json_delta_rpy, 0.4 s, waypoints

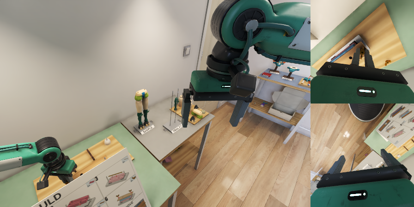R 401 -139 1247, 0 0 -100, 0 100 0, 110. L 479 374 843, 0 0 -100, 9 100 0, 15. Base. Camera 143 -1 1478, 82 -2 -57, -3 -100 0

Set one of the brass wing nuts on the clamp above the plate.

{"right": {"position": {"x": -0.3, "y": -0.2, "z": -0.4}, "rotation": {"roll": 0.0, "pitch": -0.1, "yaw": 0.0}}, "left": {"position": {"x": 0.0, "y": 0.0, "z": -2.0}, "rotation": {"roll": 0.3, "pitch": -0.1, "yaw": 0.2}, "grip": 0.08}, "base": {"forward": -0.4, "left": 0.5, "turn_left": 0.0}}
